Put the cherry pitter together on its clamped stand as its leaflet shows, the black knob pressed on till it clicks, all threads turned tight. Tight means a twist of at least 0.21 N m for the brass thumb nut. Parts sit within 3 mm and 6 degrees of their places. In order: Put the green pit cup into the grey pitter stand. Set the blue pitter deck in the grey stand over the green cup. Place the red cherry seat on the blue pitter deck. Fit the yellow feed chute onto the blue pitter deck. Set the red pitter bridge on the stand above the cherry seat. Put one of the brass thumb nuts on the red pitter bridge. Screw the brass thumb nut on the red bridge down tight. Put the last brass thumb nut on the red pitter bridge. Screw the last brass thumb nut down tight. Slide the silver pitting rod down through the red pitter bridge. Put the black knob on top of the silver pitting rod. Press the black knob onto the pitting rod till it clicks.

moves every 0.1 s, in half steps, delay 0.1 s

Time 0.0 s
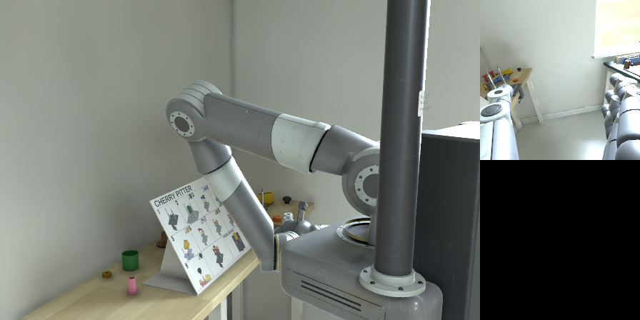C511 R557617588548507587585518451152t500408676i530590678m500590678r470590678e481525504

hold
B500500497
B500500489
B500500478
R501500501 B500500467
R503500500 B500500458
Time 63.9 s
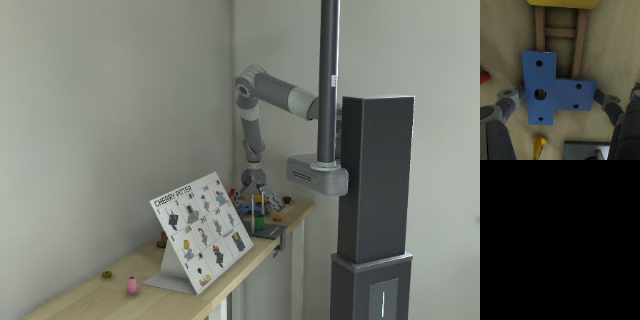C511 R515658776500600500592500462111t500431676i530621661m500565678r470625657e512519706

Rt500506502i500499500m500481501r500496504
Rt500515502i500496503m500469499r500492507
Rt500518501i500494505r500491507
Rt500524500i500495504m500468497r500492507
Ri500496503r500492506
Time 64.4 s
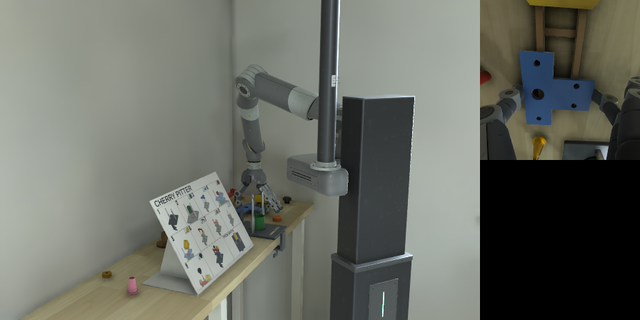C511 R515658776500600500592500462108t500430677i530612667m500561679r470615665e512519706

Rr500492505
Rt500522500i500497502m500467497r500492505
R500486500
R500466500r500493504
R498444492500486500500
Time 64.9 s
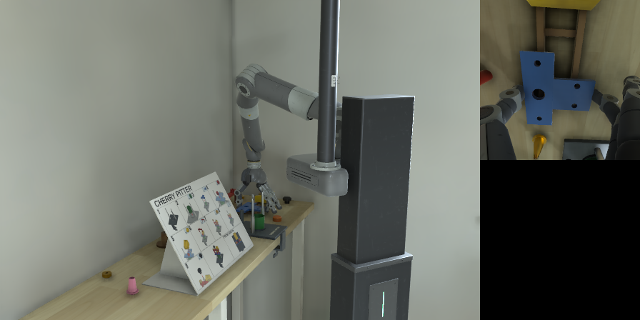C511 R515656776500600500592500462108t500431676i530608670m500562679r470606671e512518705

R498426480500468500500i500499501r500494503
R495422469500452500500
R493432461500438500500i500499500r500496502
R491442460498430499500r500496502
R491444460498428499500
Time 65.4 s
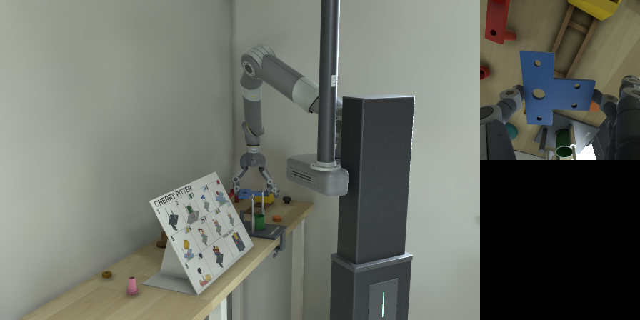C511 R513635767500600501599500511108t500431676i530604673m500562679r470598675e519497697

R491444457498428499500
R492444455498428499500
R493446456498430499500
R495450457498430499500
R497456454498430499500
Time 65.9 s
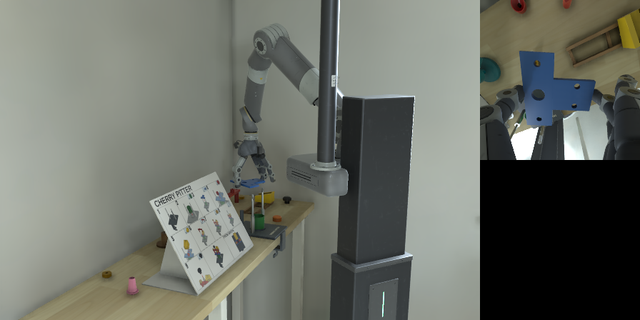C511 R511620755500600500569500573108t500431676i530602674m500562679r470596676e531480689

R498462452498430499500
R501468452497430501500
R503476453497430501500
R505482452498428499500
R506486450498428499500
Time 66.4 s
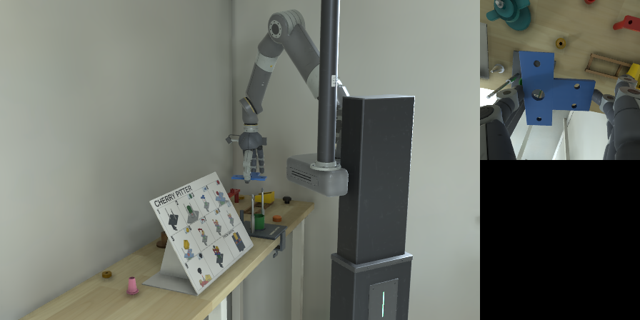C511 R511612742500600500505500600108t500431676i530601674m500562679r470596676e543470683

R507490449500430500500
R509494450500430500500
R511496451498430499500
R510496452498430499500
R511496451498430499500
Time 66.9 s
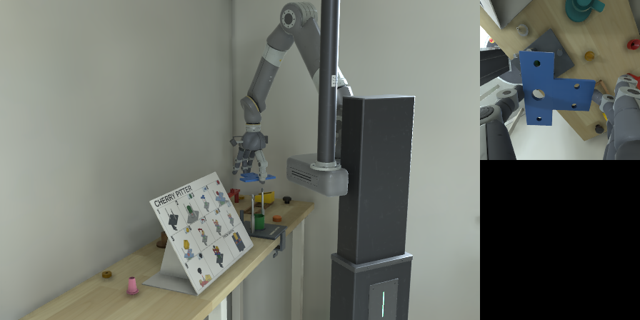C511 R514611727500600500440500580108t500431676i530601674m500562679r470596676e552464679

R511496451498430499500
R509510457498440499500
R507530465500452500500
R503540479500470500500e479510508
R501538491498488499500
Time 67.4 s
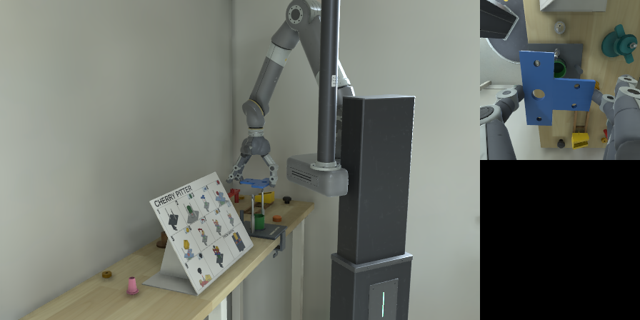C511 R516616717500600501408500539108t500431676i530601674m500562679r470596676e554464678

R499524497
hold
hold
hold
hold
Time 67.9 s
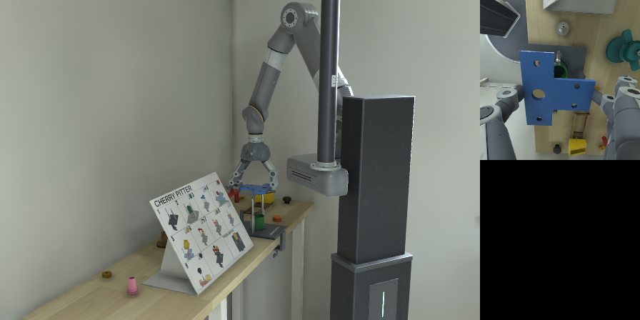C511 R516619716501600500408501538108t500431676i530601674m500562679r470596676e551465680

R489500507
R477500512502500501500
R472500511
R478502510
R484502507499500502500
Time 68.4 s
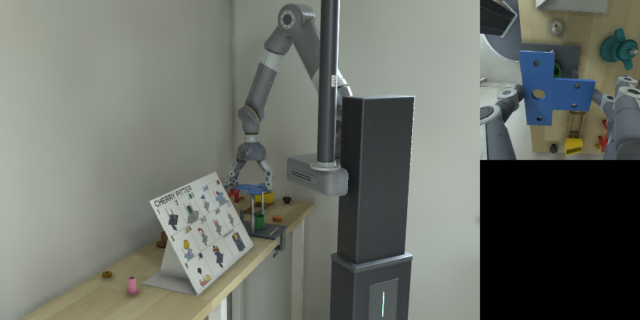C511 R511619719501600500408500538108t500431676i530601674m500562679r470596676e548467681

R491504504
R496508502
R499512502
R500512500
R500510500
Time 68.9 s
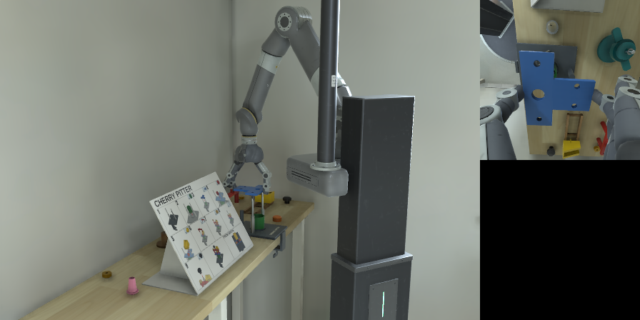C511 R509622720500600500408500538108t500431676i530601674m500562679r470596676e546468683

hold
R500502500
hold
hold
R500514500
R500528500
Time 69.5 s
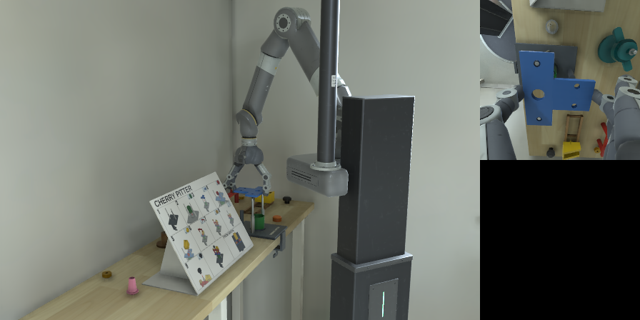C511 R509623720500600500408500538108t500431676i530601674m500562679r470596676e545470684

R500540500
R500546500
R502548501
R503546499
R501540498
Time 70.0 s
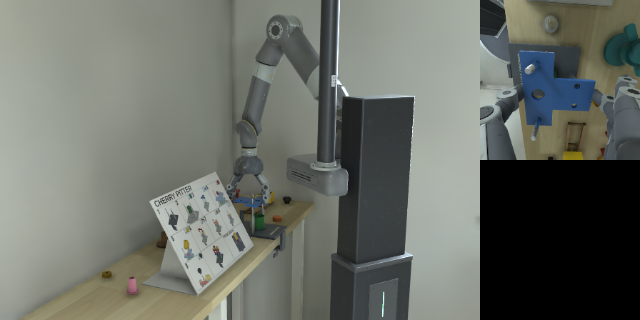C511 R509635720500600500408500539108t500431676i530601674m500562678r470596676e537477691

R500532500
R500524500502500501500
R500516500
R501508498
hold
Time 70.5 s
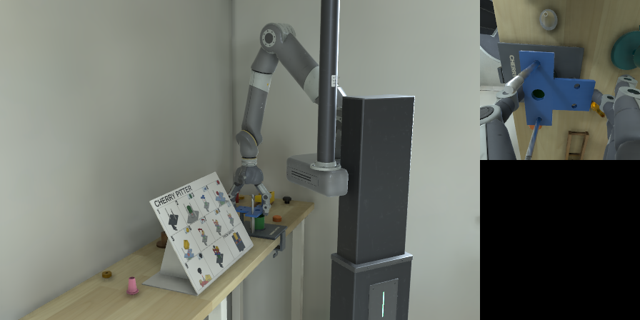C511 R509643719500600501408499538108t500431676i530601674m500561678r470596676e534481694

hold
Rt500517501i500505497m500475499r500499500
R500500500t500506500i500502499m500492500
Rt500499500i500501500m500501500r500501500
Rt500498500i500499500m500502500r500501500
R502498501t500496501m500502501
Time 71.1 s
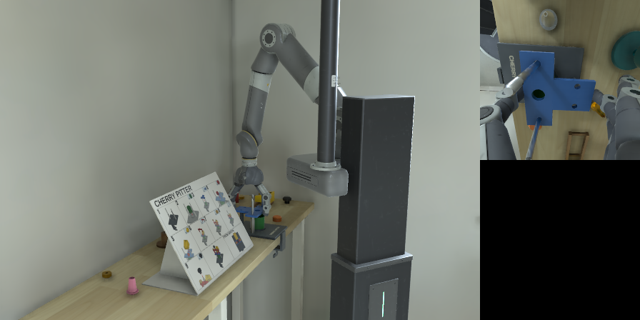C511 R509643719499600501408499538111t500429676i530602674m500564678r470596676e534481694

Rt500496501i500498501m500503501
R500500500t500496500i500501500m500505500r500505497
Ri500510494m500508500r500514492
R500498500i500517488m500507499r500517490
R500486500t500500499i500513491r500516490
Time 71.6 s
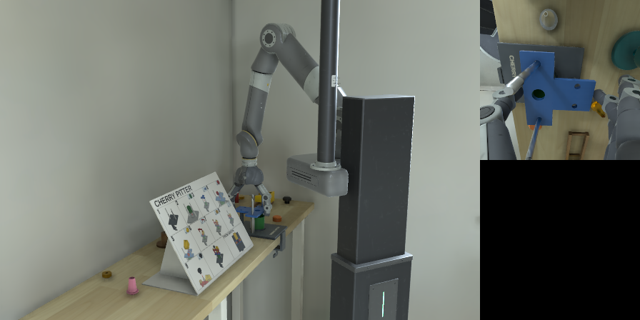C511 R509642719500600501408499538123t500425676i530606671m500571679r470605672e534481694

R500474500t500499500r500515489
R503472499i500512490r500511491
R502476501r500508493
R500486500i500508493
Ri500505496
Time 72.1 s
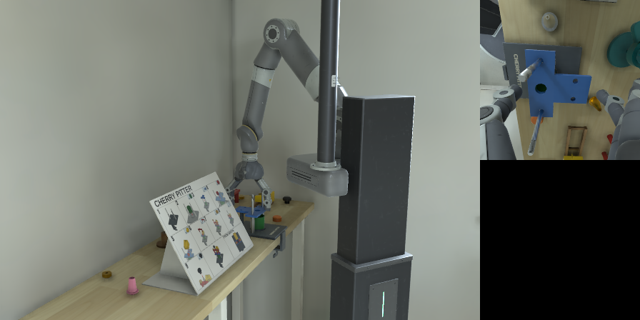C511 R509636720499600501408499538127t500423676i530620662m500574678r470623658e538477691

Ri500505496
hold
R499498502500502500500t500504500m500496500
R496494507501510498500t500512500m500488500
R492486514504522498500m500488500
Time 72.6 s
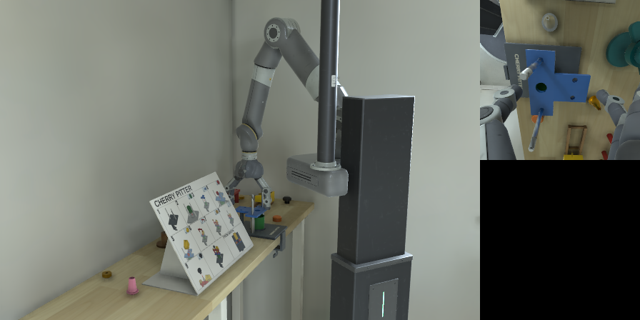C511 R509636720500600501408500540123t500425676i530623658m500572678r470624657e537476690

R486478520504536498500t500509500m500488500
R479472527507548497500t500505500m500488500
R477468535506558494500t500505500m500488500
R472464539506564494500t500506500m500488500
R468466542503566495500t500508500m500488500
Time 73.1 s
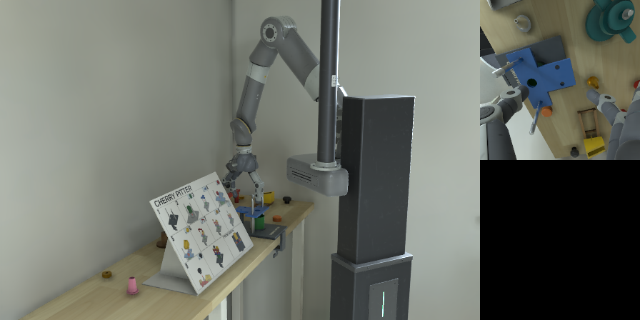C511 R504628727505600504434500576093t500437676i530623659m500553678r470624657e532476681

R467468543501566498500t500509500m500488500
R466472545500566504500t500509500m500489500
R464478544499566509500t500509500m500495500e484516504
R464484544499564513500t500511500m500496500e484516507
R463492543500562516500t500511500e488514512
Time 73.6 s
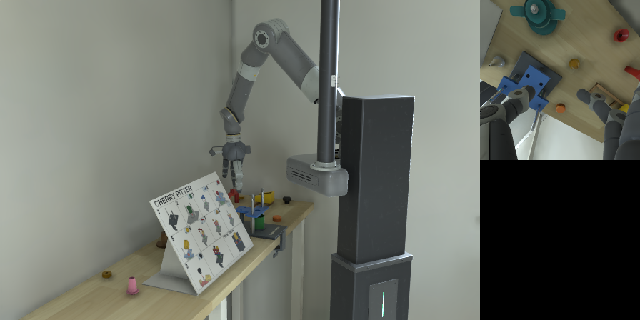C511 R494621740504600501494500600067t500448676i530623659m500539678r470624657e526481680

R464498544503562518500t500512500
R465504542505560519500t500502499i500501499m500495499r500499501
R463508543509558520500t500505499i500499501m500488498r500495504
R464514541512558519500t500502500i500502498m500498500r500501500
R464520541514556520500t500508499i500500499m500493499r500498502
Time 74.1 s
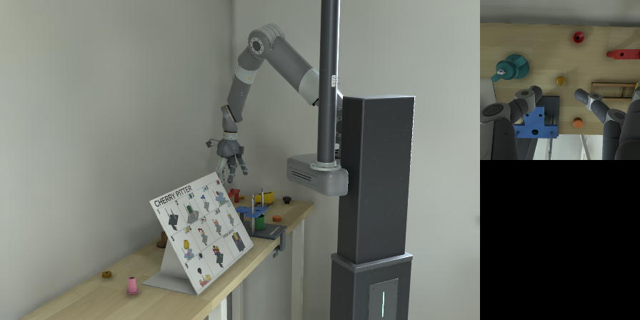C511 R484622752488599507552500586049t500458676i530622659m500530677r470622659e522485682

R462524540518552520500t500503500i500503497m500506501r500503498
R464526537521548519500i500504496
R466526533524544519500i500505496
R468528530529540517500i500505496
R469530528532536517500
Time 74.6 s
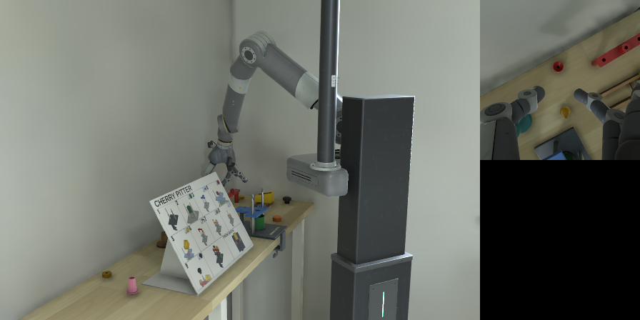C511 R473628763480592532586500552049t500462676i530623659m500535678r470625657e514493678

R471534525533532515500i500501499
R473540521533528511500i500501499
R478550517530524508500
R484558511524516507500
R491550507514508504500
